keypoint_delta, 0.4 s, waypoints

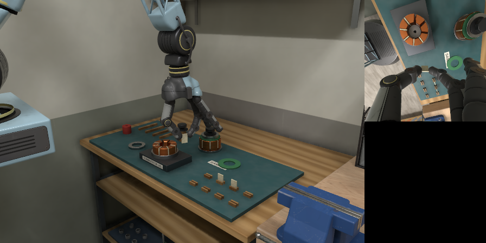R -3 354 954, 5 100 2, 92 -5 40, 15, tips 0 -20 176, 30 100 175, 0 18 179, -30 106 172. Camera 497, -1 32 95, 100 3 0

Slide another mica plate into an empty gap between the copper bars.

R461500572517499504477500509t500507497i500500500m500490496r500503498
